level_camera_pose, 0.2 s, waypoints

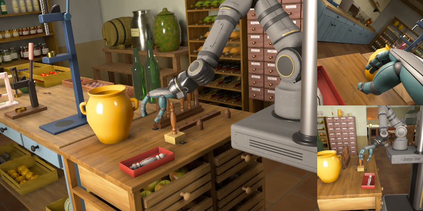R -60 360 1058, -38 93 3, -83 -35 44, 32, tips 13 17 104, 18 61 105, 4 62 106. Base. Camera 506, -3 30 95, 100 10 0
R485590515462593503417465544032t500500500i500500500m500500500 B500500500

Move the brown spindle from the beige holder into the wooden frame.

R497582533478597506408477533032
